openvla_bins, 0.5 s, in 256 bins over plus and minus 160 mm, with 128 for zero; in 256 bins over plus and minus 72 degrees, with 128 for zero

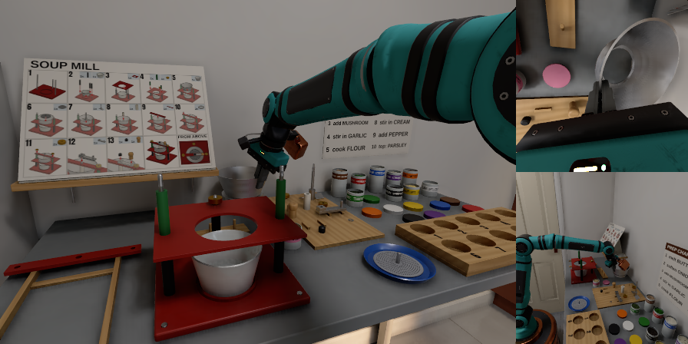R 1 32 797, -27 82 51, -63 -55 55, 3. Base. Camera 353, 1 -97 -26

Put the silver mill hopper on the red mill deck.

130 35 102 128 128 128 0 128 128 128
